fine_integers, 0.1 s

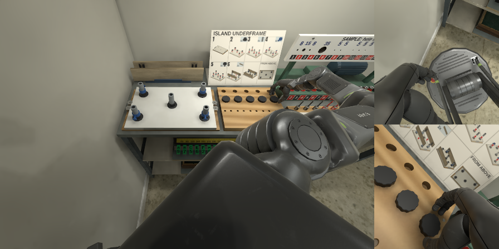R 88 -812 876, 1 0 -100, 86 -51 1, 51, tips 15 13 125, 24 80 125, 6 80 126, -10 40 66, -21 39 60. L 101 145 789, -61 -35 -71, -75 -2 66, 96, tips 15 12 123, 21 -106 124, 4 -106 125, -13 -107 122, -28 -104 102. Base. Head -46 54. Camera 44 -56 1416, 40 -42 -81, -72 -69 1
8757,-81242,87623,27307,15465,70,5146,1535,1312,12458,2383,7965,12543,597,7951,12579,-979,4045,6572,-2148,3914,5962,10052,14483,78927,18164,-15464,-3246,9600,1505,1201,12308,2108,-10566,12423,399,-10620,12530,-1253,-10690,12154,-2813,-10437,10222,0,0,0,-8032,9419

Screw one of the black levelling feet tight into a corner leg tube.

8769,-81267,86550,27300,15438,77,4321,1535,1705,12458,2383,7469,12543,597,7344,12579,-981,4048,6508,-2142,3950,5920,10040,14482,78929,18163,-15459,-3251,9600,1505,1201,12308,2108,-10566,12424,399,-10619,12530,-1253,-10690,12154,-2813,-10437,10222,-15,5,-1,-8007,9393
